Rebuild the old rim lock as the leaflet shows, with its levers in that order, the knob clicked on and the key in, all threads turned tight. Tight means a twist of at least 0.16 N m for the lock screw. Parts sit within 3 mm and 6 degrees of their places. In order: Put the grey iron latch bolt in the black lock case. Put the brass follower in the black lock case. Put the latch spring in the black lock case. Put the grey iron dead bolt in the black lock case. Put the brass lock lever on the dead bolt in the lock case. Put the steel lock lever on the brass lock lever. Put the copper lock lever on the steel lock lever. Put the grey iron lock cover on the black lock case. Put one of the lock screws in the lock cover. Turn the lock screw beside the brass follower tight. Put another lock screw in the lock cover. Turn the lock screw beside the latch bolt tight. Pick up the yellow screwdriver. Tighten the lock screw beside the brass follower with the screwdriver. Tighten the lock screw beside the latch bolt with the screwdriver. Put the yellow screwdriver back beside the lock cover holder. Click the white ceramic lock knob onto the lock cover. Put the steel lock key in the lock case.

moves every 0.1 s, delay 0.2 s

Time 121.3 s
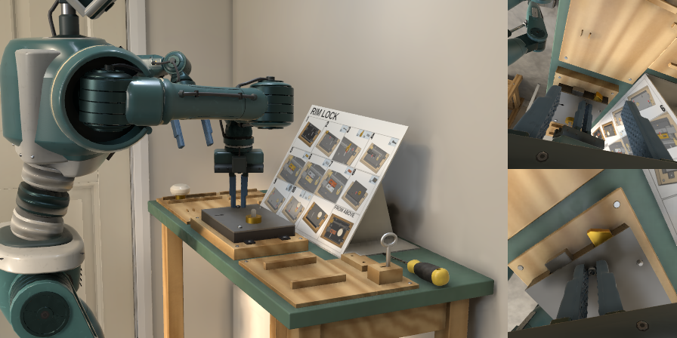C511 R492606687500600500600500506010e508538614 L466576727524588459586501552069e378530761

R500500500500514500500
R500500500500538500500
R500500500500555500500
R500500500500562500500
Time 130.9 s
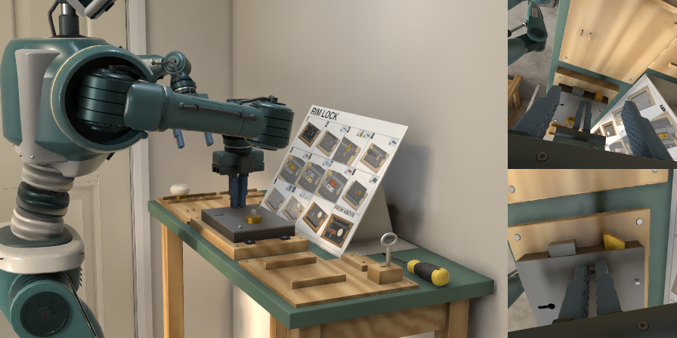C511 R492606687500600500588500548009e508547613 L466576727524588459586501552069e378530761

hold
R501500500500500500510
R501500500500500500509
hold
R500500500
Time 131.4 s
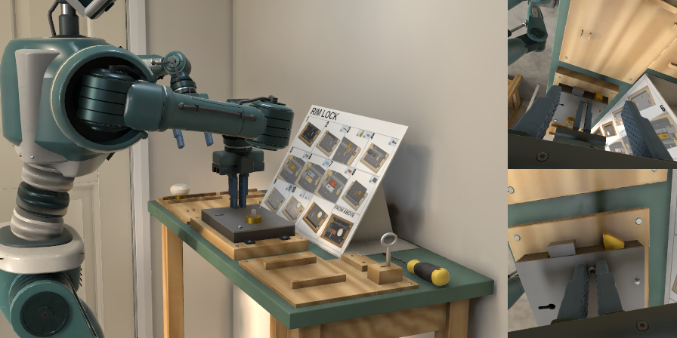C511 R492606687500600500588500547019e508547612 L466576727524588459586501552069e378530761

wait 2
R503489497500493500500
R507478492500485499500
R516471482500477499500
R524472473500471500503
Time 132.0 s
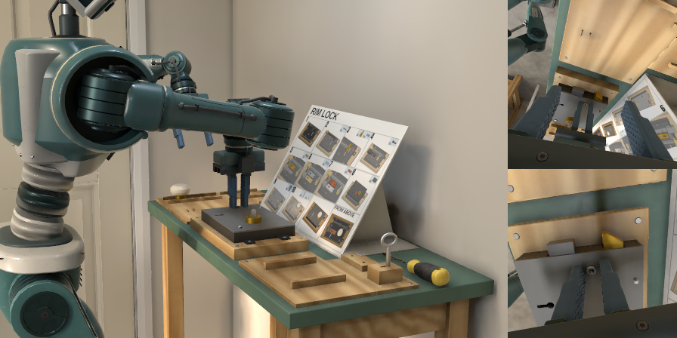C511 R493603686500600500585500553018e509545611 L466576727524588459586501552069e378530761

R532476465500468500500
R535480462500467500500
R537484460500468500500
R538488460500468500503
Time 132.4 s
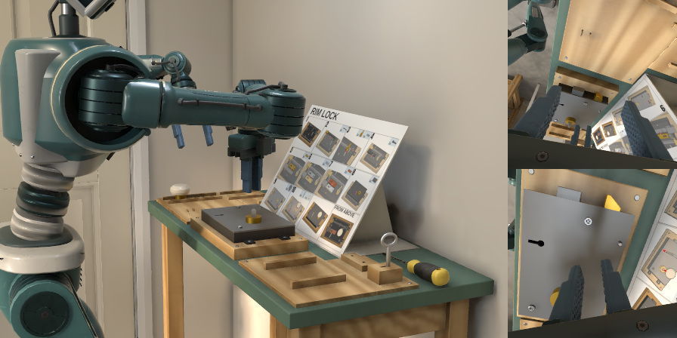C511 R504592674500600500556500583021e515538596 L466576727524588459586501552069e378531761

R539491460500468499500
R539493461500467499500
R540494461500467499500
R541496461500467500503
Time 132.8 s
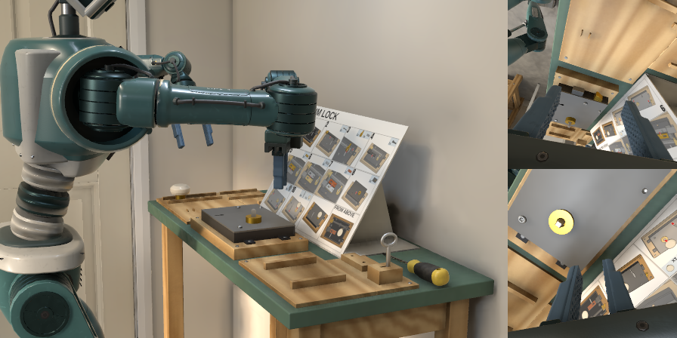C511 R519587657500600501514499599024e517536579 L466576727524588459586501552069e378531761

R541498461499467500500
R542499461499465499500
R542500462500464499500
R543501463500463499504
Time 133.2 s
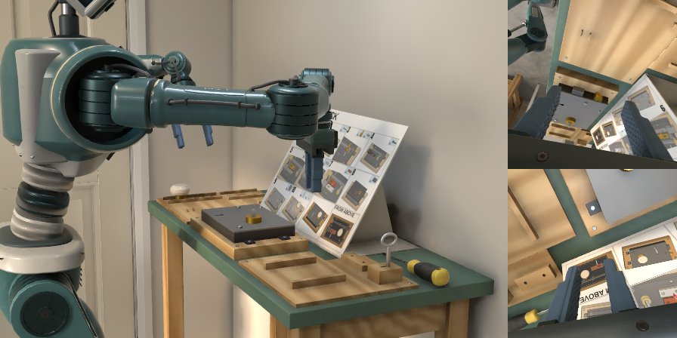C511 R536586641499600500467499594027e516535566 L466576727524588459586501552069e378530761

R543504464500462499500
R544506464500461499500
R543509466500460500500
R542511468499459499505
